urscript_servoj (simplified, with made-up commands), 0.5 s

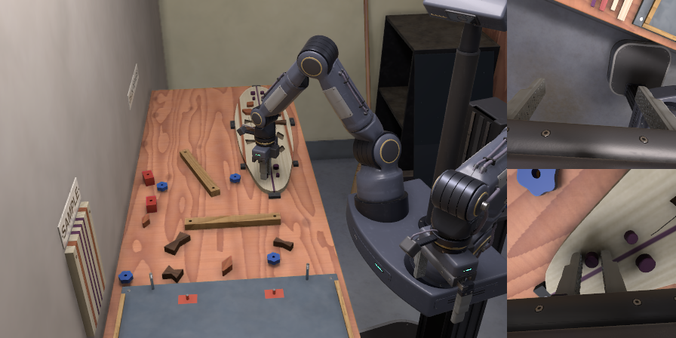R joints -9 31 -63 112 21 39 -19, 322 -451 31, -1 0 -100, -68 -73 0, 22. L joints 23 -8 -1 90 -18 90 -26, 299 434 309, 0 0 -100, 0 -100 0, 110. Torso joints 532. Base. Camera 852 1043 1080, -26 -80 -54, -95 32 -2
right: servoj([-0.1577, 0.5324, -1.1049, 1.9573, 0.3699, 0.6851, -0.3261])
right: rq_move(203)
left: servoj([0.4057, -0.1398, -0.0193, 1.5664, -0.3199, 1.5669, -0.4476])
left: rq_move(0)
set_torso([0.532])
set_base([0.000, 0.000, 0.0000])

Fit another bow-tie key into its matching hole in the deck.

right: servoj([-0.2735, 0.5032, -1.1773, 1.9635, 0.3250, 0.7309, -0.2468])
right: rq_move(180)
left: servoj([0.4059, -0.1395, -0.0196, 1.5671, -0.3198, 1.5660, -0.4478])
